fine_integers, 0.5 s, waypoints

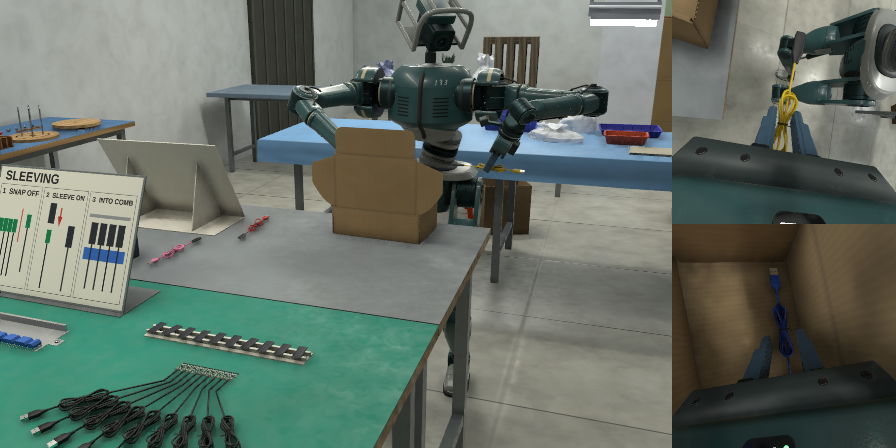R 550 -16 846, 35 46 -82, 93 -4 38, 34. L 300 259 969, -25 -47 -85, -97 5 25, 21. Base. Camera 2332 595 1436, -88 -37 -31, -38 93 -2
54966,-1630,84602,-20214,-21331,-9279,3401,29961,25909,96871,18506,-18290,2136,2051,0,0,0

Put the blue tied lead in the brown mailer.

50580,-6029,92410,-20216,-21321,-9257,3400,33234,20702,96263,18514,-18297,2139,15,5,12,0
